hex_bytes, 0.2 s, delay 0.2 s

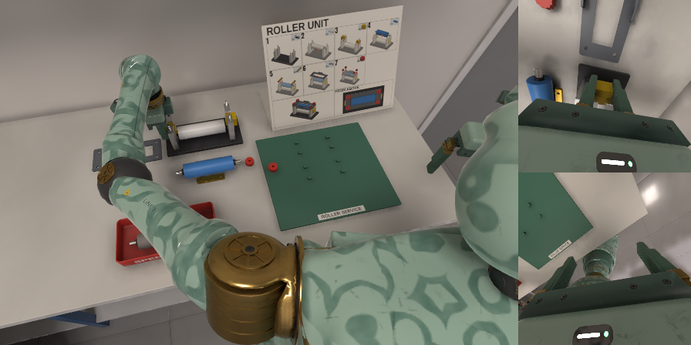R 427 517 325, 0 100 0, 99 0 -16, 110. L -273 665 553, 0 100 0, -22 0 97, 27. Base. Camera 1584, 0 85 53, 100 0 0

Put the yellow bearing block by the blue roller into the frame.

8008008008008008000008037F97FF800800800949800800800
